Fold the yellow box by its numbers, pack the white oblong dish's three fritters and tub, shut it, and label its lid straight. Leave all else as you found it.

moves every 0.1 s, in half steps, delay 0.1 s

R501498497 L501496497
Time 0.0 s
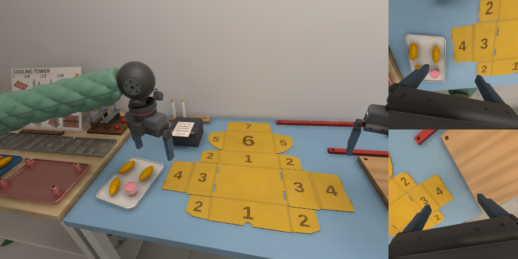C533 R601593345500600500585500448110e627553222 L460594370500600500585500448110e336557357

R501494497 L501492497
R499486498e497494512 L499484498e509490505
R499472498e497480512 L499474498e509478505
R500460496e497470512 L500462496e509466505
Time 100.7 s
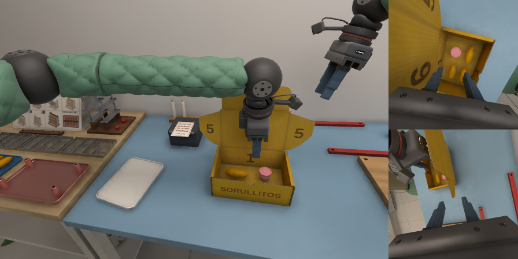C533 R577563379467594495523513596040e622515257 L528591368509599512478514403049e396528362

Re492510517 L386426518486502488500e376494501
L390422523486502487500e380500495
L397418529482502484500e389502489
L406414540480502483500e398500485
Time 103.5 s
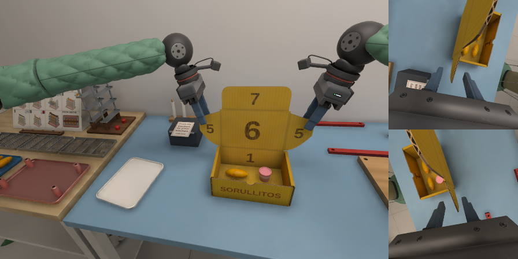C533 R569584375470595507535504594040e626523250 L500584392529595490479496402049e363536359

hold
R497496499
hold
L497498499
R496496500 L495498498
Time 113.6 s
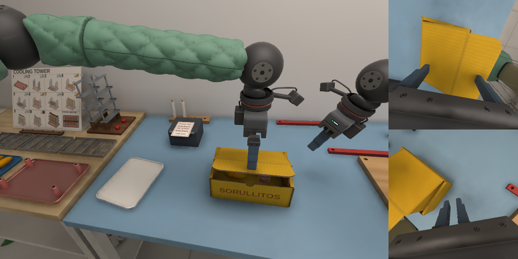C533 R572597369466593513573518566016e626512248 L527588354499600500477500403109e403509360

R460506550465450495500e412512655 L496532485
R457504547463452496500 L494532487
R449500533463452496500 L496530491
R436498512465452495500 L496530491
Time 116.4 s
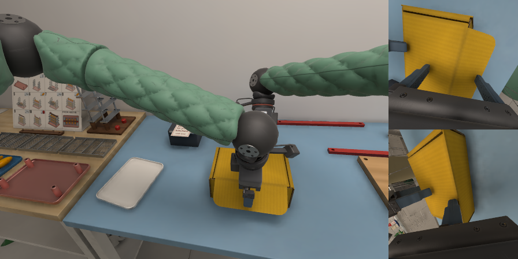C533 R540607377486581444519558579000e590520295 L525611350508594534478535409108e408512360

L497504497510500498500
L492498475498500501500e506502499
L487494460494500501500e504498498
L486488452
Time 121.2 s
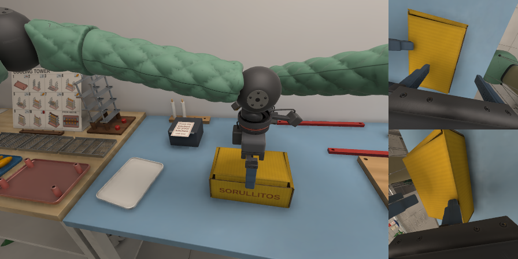C533 R540607377486582444519557580000e590519295 L524595345500600503477503403109e403509360

L491552465e511540504
L494556481e512542503
L496546491e508536503
L496534495e505528502
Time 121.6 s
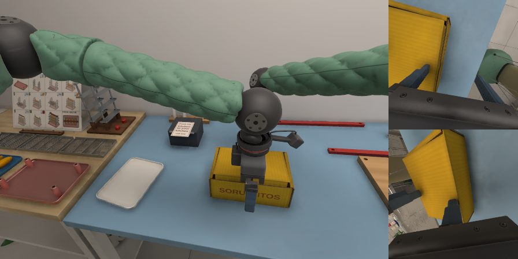C533 R540607377486582444519558580000e590519295 L523606338500600501477500403109e405515361

Re486510513 L497516499
hold
hold
hold
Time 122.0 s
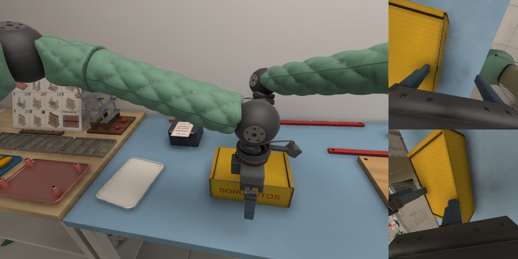C533 R540607377486582444519558579000e589518296 L523609338500600501477501403108e405515361

L486460513506502498460
L471422530518504490460
L448422557538508482460
L427448579554510475460
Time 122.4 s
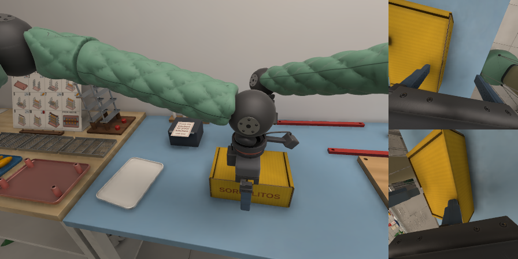C533 R540607377486581444519558579000e589518296 L519599343505599511475512404085e395506360

L416460593561512470460e381466492
R497508497 L414466593561512470462
R497482497 L414474593562512471500
R496454500506498498500 L411484592560512472500
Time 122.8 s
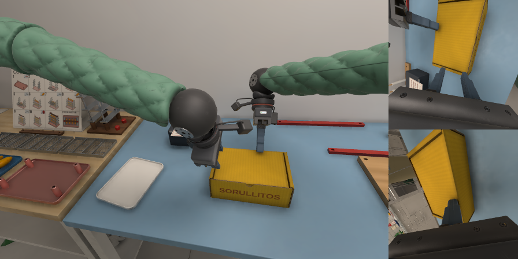C533 R540607377486582444519558579000e590518295 L501591362528581551475558422030e367503358

R493442509518498497500 L409496591556512474500e366562481
R489452520532500493500 L405504588553510475500e372576475
R489466526537500491500 L404514587551508476500e376592468
R488478529539500490500 L406520586549508477500e386600462
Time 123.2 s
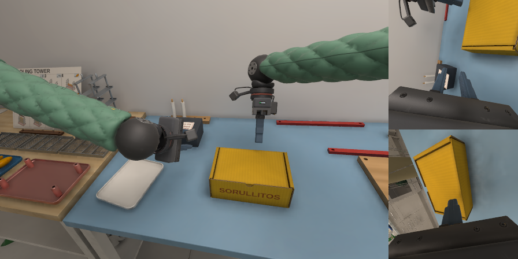C533 R538597380490590458520544588000e593509291 L482591382546548575484587454030e338517352

R490482533540500492500e503478492 L421532584543508479500e412596466
R492484532538500492500e502478495 L443544575535506485500e447586479
R496482530538500492500 L475556559522504491500e489570494
R495484528538500492500 L504562540e526558511
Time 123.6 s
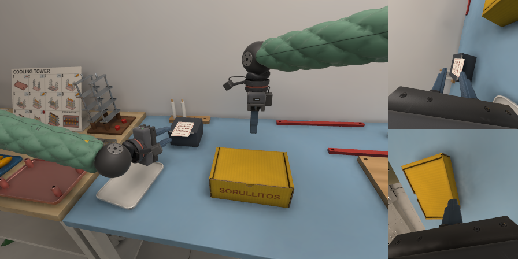C533 R536593388497599486522515596000e596502287 L466599400554519582495598481030e324534346

R496488517524500494500 L514538518e530532513
R499492503510500498500
hold
hold
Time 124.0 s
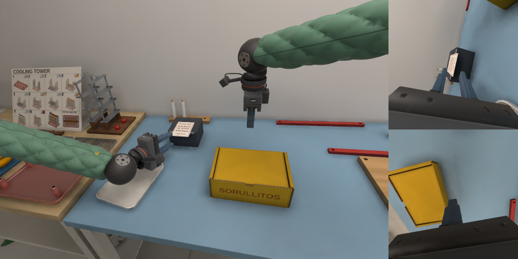C533 R535591391500600501522499597000e597499285 L467606403555517582496598483030e326537346

R501498497
L502498499
R503500497 L504498498
R507500495 L506498498
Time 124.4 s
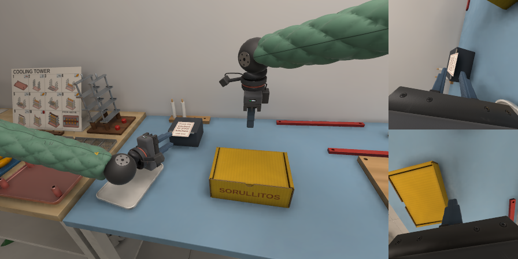C533 R535591391500600501522499597000e597500285 L467606404555517582496598483030e326537347

R507500497 L506498498
hold
R501498497
hold
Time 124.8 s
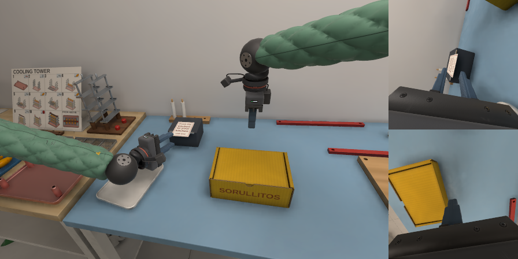C533 R536592391500600501522499597000e597500285 L468606404555517582496598483030e327538347

hold
R501496497500500500540 L514502518
R501496497500500500540 L527506538
R501498497500500500540 L532506543e546506522
R501500497500500500536 L526504535
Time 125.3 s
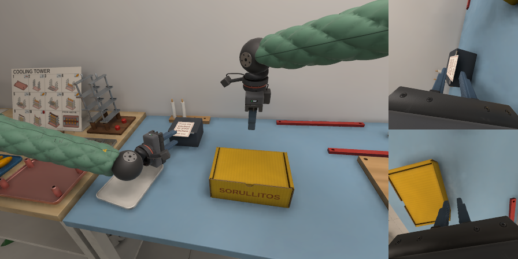C533 R536592391500600500522500597040e597500285 L472608410555517582496598483030e332538349

L515500520
hold
hold
hold
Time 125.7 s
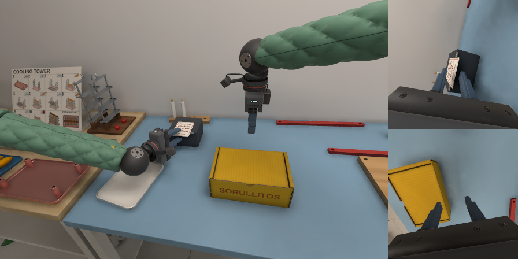C533 R536592391500600500522500597055e597500285 L474608413555517582496598483030e334539350

hold
hold
L501498497
R499496498
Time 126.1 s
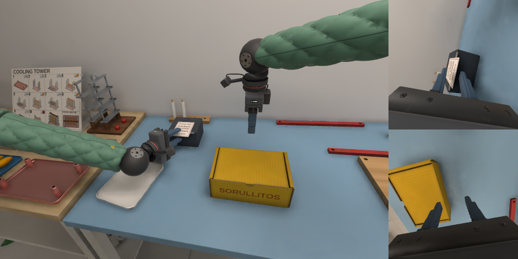C533 R536592391500600500522500597055e597500285 L474609413555517582496598483030e334539350

hold
hold
hold
L501498497500500500470
L502498499
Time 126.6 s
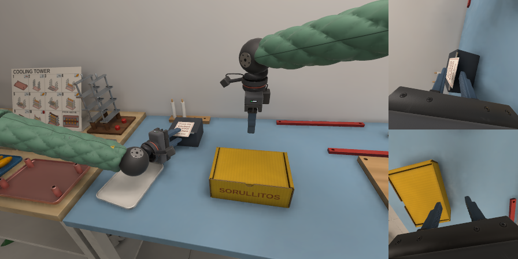C533 R536592391500600500522500597055e597500285 L474609413555517582496598483030e334539350

hold
L502496499
hold
R501498497
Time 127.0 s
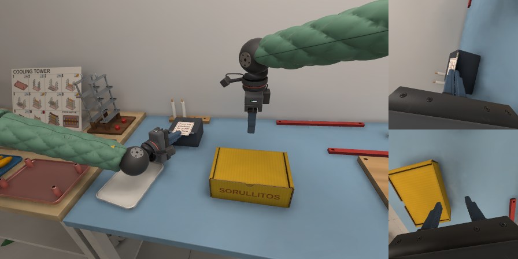C533 R536592391500600500522500597055e597500285 L474608413555516582496599483000e334539350

hold
hold
L496482491
L489458481e495480498
L486432471e484466494
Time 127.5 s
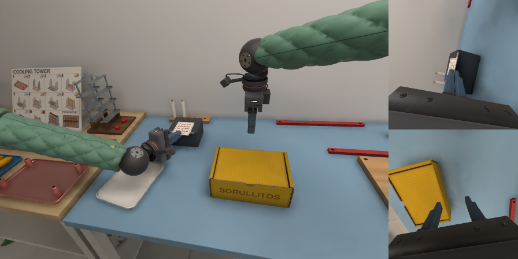C533 R536592391500600500522500597055e597500285 L474606413555516582496598483000e332536350

R500494496 L489418470e487458495
L511426459e506464504
L537444443e530480515
L564466431e559496527
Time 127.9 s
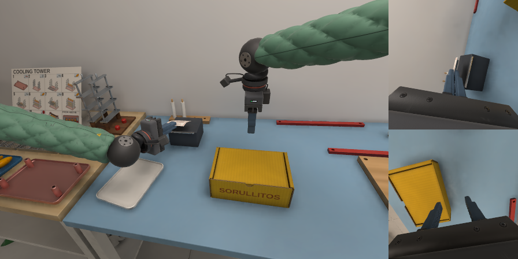C533 R536592391500600500522500597055e597500285 L474591405555517582496598483000e331528349

L582486423e586510537
L587500419e596516537
L585498420e597518533
R499494498 L586496417e604524529
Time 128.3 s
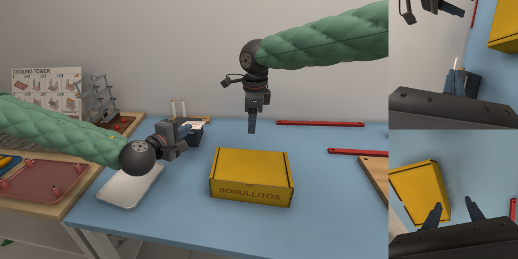C533 R536592391500600500522500597055e597500285 L491589389555517582496598483000e349529356

L584496421e604526525
L585496420e612520522
L584498421e614520517
L585498418e616524511
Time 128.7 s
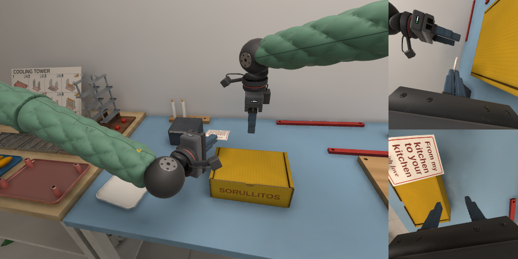C533 R536592391500600500522500597055e597500285 L510588372555517582496598483000e371532361

L583504419e613532506
L562520441
R497498499 L539540459
L517528480
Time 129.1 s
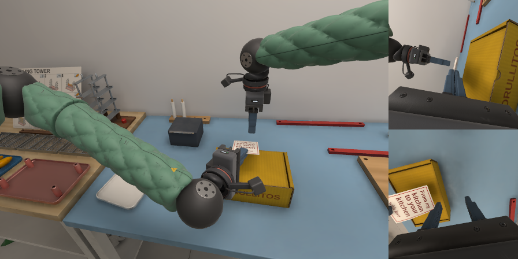C533 R536592391500600500522500597055e597500285 L526592357555517582496598483000e390540362

L502506495502500499500
hold
hold
hold
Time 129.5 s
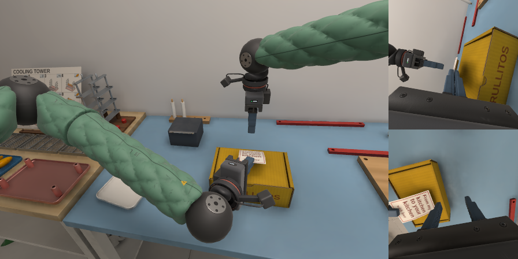C533 R536592391500600500522500597055e597500285 L527595356555516582496599484000e392541362

hold
R497496499
R495494498 L494496501
hold
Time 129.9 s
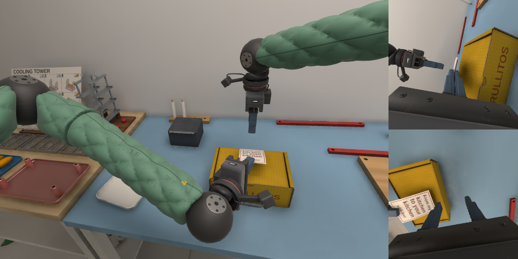C533 R536592391500600500522500597055e597500285 L527595356555516582496599483000e391541362

hold
R497498499 L498498496
hold
R497502493 L499504498
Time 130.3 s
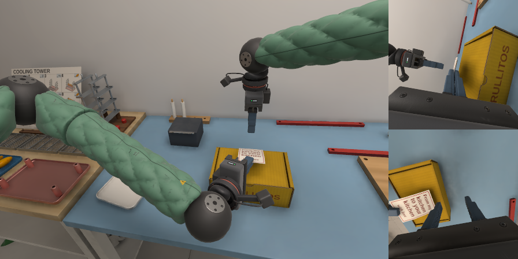C533 R536592391500600500522500597055e597500285 L527595356555516582496599483000e391541362

R493510479500502500500 L499516498e504508500
R492520471 L497524499e504516498
R491524469 L497522499e501522497
R490524472 L497520499e499520498
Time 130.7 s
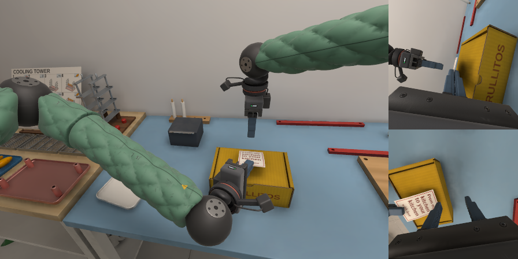C533 R535595387500600501523500597055e599501283 L527599356555516582496599483000e392544361

R490524472 L498520496e502516499
R492530475 L497514499
R494540481 L497506499
R494540487e492528517
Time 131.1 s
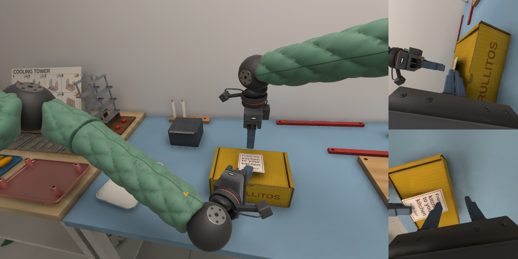C533 R533602382500600501523500597055e601504282 L527603356555516582496599483000e393546361

R497530493
R497514497
hold
R499504498
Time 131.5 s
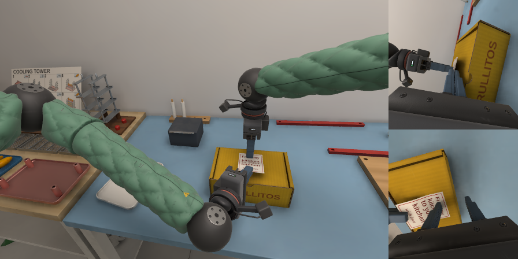C533 R533608381500600500523500597055e600505283 L527603356555516582496599483000e393546361

hold
hold
L497496499500500500514
L497494499
L497492499
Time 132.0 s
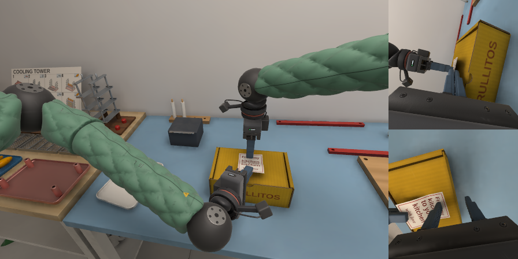C533 R533608381499600500523500597055e600506283 L527603356555516582496599483000e393546361

L496492495
L485490480
L472488460
L460484441e485506500
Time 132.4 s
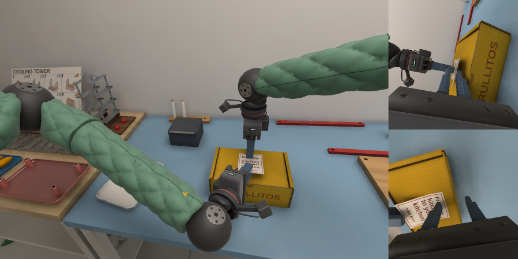C533 R533608381499600500523501597055e600506283 L525602353555516582496599483014e391546361

R498500494 L455484436e489502500
R492484475 L461486445e491504499
R488468451 L470490454e489508500
R483466429 L474488459e494504501
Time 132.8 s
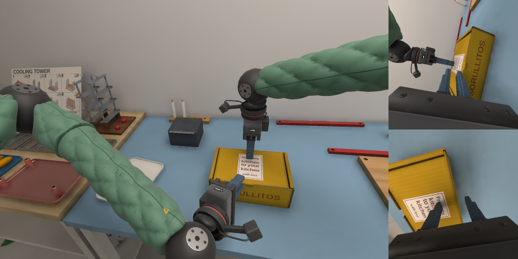C533 R532606377500600500523500597055e603503280 L517599341555516582496598483014e389547361

R478482418 L475490463
R484494448e509500490 L484492478
R494498481
hold
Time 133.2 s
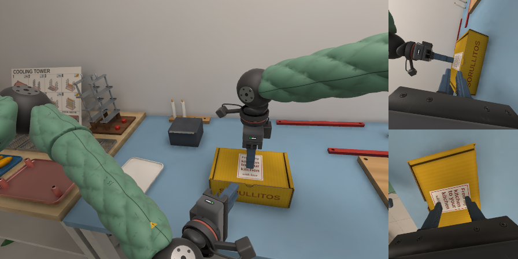C533 R529603364500600501523499597055e606500275 L513598335555516582496599483014e389547361

hold
R497514499 L498498496500500500540
R497528497 L498496496500500500540
R497526497 L498496496500500500540
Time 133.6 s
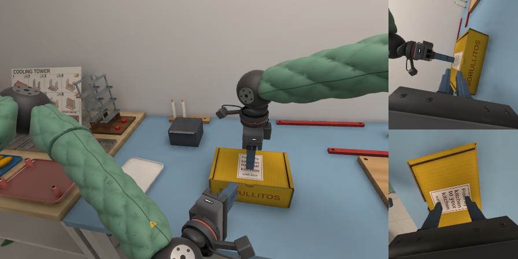C533 R529606365500600500523500597055e606502276 L513598335555516582496598483031e389547361

R497504499 L497494499500500500528
R501460497e496490502 L496482495
R509418496e503468486 L493466494
R531402491e515468470 L492458491
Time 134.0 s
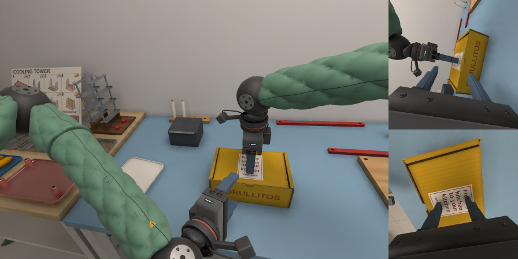C533 R530602365500600500523500597055e607499273 L513596335555517582495598483070e389545361

R554408483e525474457 L493458490
R570416481e532480447 L495458489
R570422481e530484448 L494460492
R571422483e525486452 L493460494
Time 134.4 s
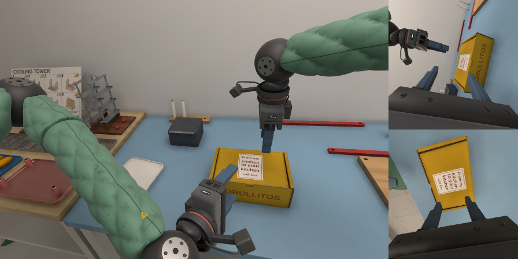C533 R543583361500600501523499597055e615492260 L512587333555517582495598483070e388540362

R565428483e521488458 L493462494
R538454488 L494474496
R511482495
R497498499
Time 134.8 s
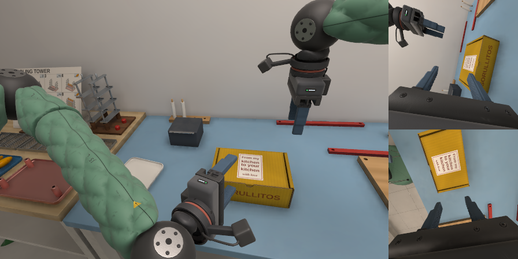C533 R554572359499600501523499597055e618489253 L511581332555517582495598483070e387537362

L497498499
hold
hold
hold
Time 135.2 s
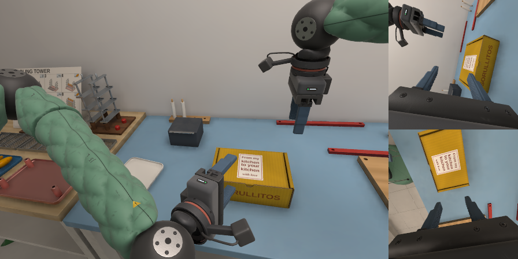C533 R554572359500600500523500597055e618489252 L511581332555517582496598483070e387537362

hold
hold
hold
hold
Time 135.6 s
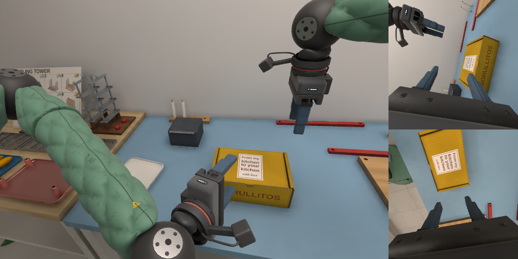C533 R554572359500600500523500597055e618489252 L511581332555517582496598483070e387537362

hold
hold
hold
hold
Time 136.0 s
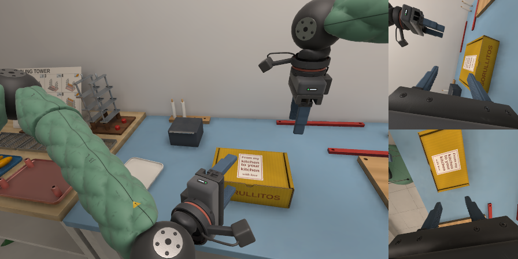C533 R554572359500600500523500597055e618489252 L511581332555517582496598483070e387537362

done
